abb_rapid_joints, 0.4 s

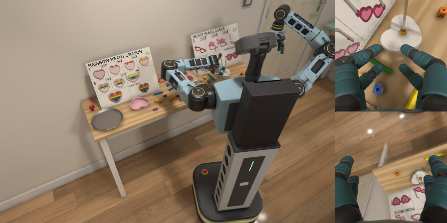R joints 135 56 -97 99 121 -115 -41, 395 -263 296, 0 0 -100, 0 100 0, 112, tips 19 -66 131, 19 66 131, -19 66 131, -19 -66 131. L joints 95 30 -98 105 -124 52 -41, 566 -21 82, 60 -39 -70, -61 -78 -9, 28, tips 19 22 131, 19 -22 131, -19 -22 131, -19 22 131. Torso joints 543. Base. Camera -714 435 923, 73 -5 -68, -10 -99 -4
T_ROB_R: MoveAbsJ [135.2,56.2,-97.0,99.2,121.3,-115.4,-41.4], vmax, fine, tool0;
T_ROB_R: g_MoveTo 111.7;
T_ROB_R: Set_thumb [18.6,-65.8,131.2];
T_ROB_R: Set_index [18.6,65.7,131.2];
T_ROB_R: Set_middle [-18.6,65.7,131.2];
T_ROB_R: Set_ring [-18.6,-65.7,131.2];
T_ROB_L: MoveAbsJ [95.3,29.9,-98.3,104.6,-124.2,52.0,-41.0], vmax, fine, tool0;
T_ROB_L: g_MoveTo 27.7;
T_ROB_L: Set_thumb [18.6,21.9,131.3];
T_ROB_L: Set_index [18.6,-22.0,131.1];
T_ROB_L: Set_middle [-18.6,-21.7,131.3];
T_ROB_L: Set_ring [-18.6,21.8,131.1];
Set_torso [543.0];
Set_base [0.0,0.0,0.0];

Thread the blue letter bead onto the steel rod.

T_ROB_R: MoveAbsJ [134.9,56.6,-97.1,99.8,121.1,-115.0,-41.3], vmax, fine, tool0;
T_ROB_L: MoveAbsJ [96.8,39.0,-101.4,106.8,-109.8,45.6,-68.0], vmax, fine, tool0;
T_ROB_L: g_MoveTo 28.1;
T_ROB_L: Set_thumb [18.6,21.6,131.2];
T_ROB_L: Set_index [18.6,-22.5,131.1];
T_ROB_L: Set_middle [-18.6,-22.0,131.4];
T_ROB_L: Set_ring [-18.6,22.1,131.1];
Set_torso [546.6];
